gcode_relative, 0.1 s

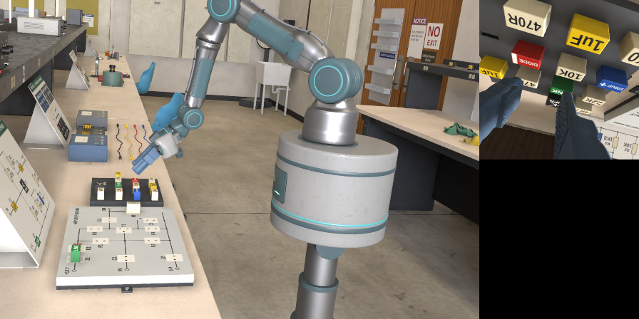R 579 -269 100, 65 8 -76, -11 99 1, 44. Base. Camera 498 1468 597, -14 -96 -24, -99 12 9

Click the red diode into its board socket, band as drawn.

G91 G1 X0.1 Y-8.6 Z-5.8 A-0.2 B-0.3 C-0.1 S43.6
